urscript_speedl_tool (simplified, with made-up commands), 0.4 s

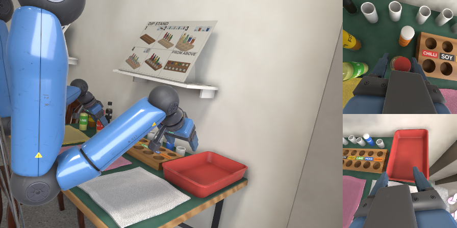R 72 225 737, 35 64 68, 89 0 -46, 70. L -294 323 1167, 41 79 45, 74 0 -68, 61. Base. Camera 384, 3 19 98, 99 -15 0

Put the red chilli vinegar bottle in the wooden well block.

right: speedl(in_tool([0.000, 0.000, 0.000, 0.00, 0.00, 0.00]), a=5)
right: rq_move(65)
left: speedl(in_tool([0.000, 0.000, 0.000, 0.00, 0.00, 0.00]), a=5)
left: rq_move(117)
set_base([0.000, 0.000, 0.000])
